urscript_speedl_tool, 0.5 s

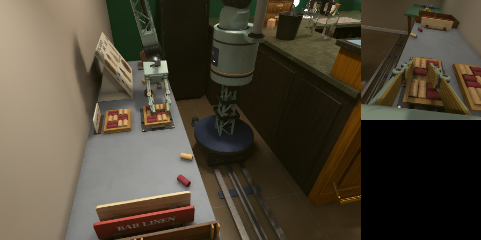R -99 569 898, 15 56 -82, -98 0 -18, 52. Base. Camera 625, -1 58 81, 100 1 0

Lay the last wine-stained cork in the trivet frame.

speedl(in_tool([0.072, -0.005, 0.004, -0.10, 0.00, 0.06]), a=5)
rq_move(168)
set_base([0.000, 0.000, 0.000])
